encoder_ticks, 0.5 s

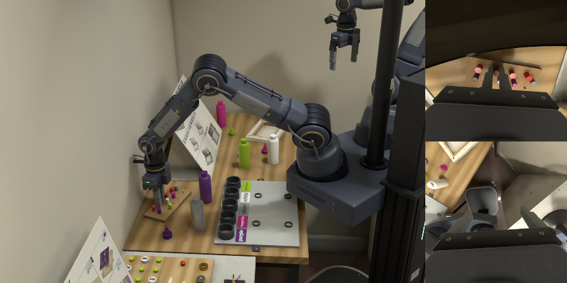R joints -1 -9 9 116 -19 78 15, 301 -239 332, 0 0 -100, 0 -100 0, 110. L joints 42 43 -3 83 -19 42 0, 406 540 29, 0 0 -100, 52 -85 0, 12. Torso joints 576. Base. Camera -768 1168 951, 71 -52 -48, -61 -79 -6
2036,1940,2151,3362,1835,2936,2214,110,2529,2536,2014,2993,1835,2521,2048,12,576,0,0,2048

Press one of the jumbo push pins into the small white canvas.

2036,1940,2151,3363,1835,2936,2214,110,2484,2451,2011,3042,1835,2568,2072,0,576,0,0,2048
